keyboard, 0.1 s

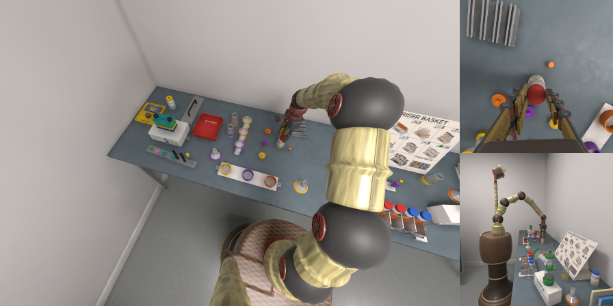R 303 795 527, 0 100 0, 17 0 -99, 35. Base. Camera 895, 0 88 47, 100 0 0

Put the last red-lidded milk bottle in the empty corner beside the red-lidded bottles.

> a1 r12 w1 x5
